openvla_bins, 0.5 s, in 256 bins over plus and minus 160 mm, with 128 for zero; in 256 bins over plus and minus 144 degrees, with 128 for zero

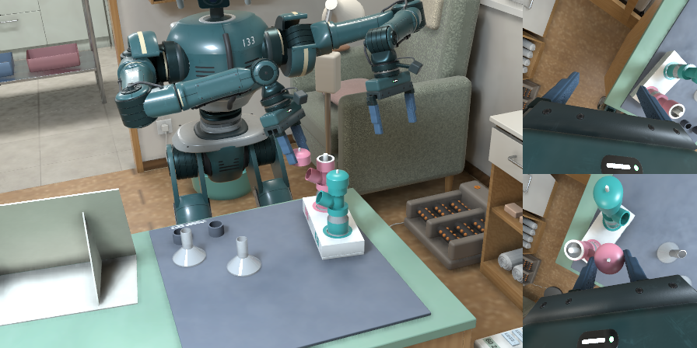R 87 -46 1549, 38 90 23, -54 42 -73, 47. L 334 -126 1639, 21 95 21, -83 29 -48, 104. Base. Camera 1673, -6 -89 -46

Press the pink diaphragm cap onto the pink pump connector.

148 116 147 128 126 128 88 128 128 128 128 128 128 241 128 128 128
